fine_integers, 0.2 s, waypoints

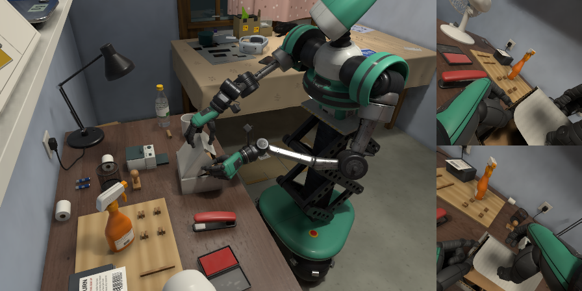R 631 -13 182, 10 5 -99, 99 -13 9, 50, tips 15 13 125, 24 78 125, 6 78 125, -10 40 66, -21 39 60. L 644 49 117, 76 -58 -29, -60 -80 0, 0, tips 15 -40 124, 16 -54 125, 6 -45 63, -10 -43 56, -22 -42 51. Base. Camera 966 831 821, -35 -73 -58, -90 43 0
63064,-1294,18159,23294,20583,1578,4960,1477,1322,12487,2357,7778,12526,619,7785,12499,-993,4048,6602,-2102,3936,5970,64363,4885,11737,21434,-7199,15872,0,1538,-3978,12389,1638,-5448,12542,640,-4477,6255,-989,-4293,5561,-2166,-4151,5105,0,0,0

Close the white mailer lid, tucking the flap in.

63050,-1351,17759,23492,20461,1448,4696,1484,1544,12442,2355,7794,12528,616,7789,12495,-996,4049,6609,-2147,3929,5902,63668,5152,11834,21369,-7266,15804,0,1542,-4126,12339,1654,-5205,12444,635,-4446,6333,-1012,-4239,5588,-2128,-4150,5115,-9,-1,0
